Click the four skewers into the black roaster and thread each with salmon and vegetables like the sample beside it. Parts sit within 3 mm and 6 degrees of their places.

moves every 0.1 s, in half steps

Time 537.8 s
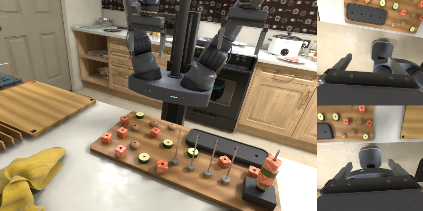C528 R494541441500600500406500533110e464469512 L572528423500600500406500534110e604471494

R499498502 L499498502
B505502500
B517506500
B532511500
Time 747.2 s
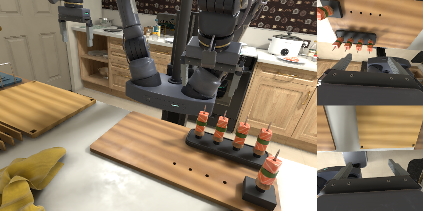C528 R424541454500600500406500533110e453473526 L539545372516591537408500539110e568486419

hold
hold
hold
hold
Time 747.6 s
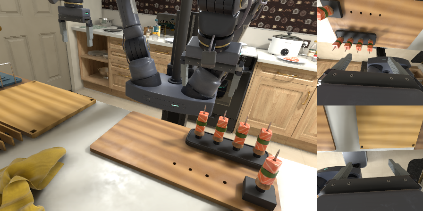C528 R424541454500600500406500533110e452473526 L539545372516591537408500539110e568486419

done
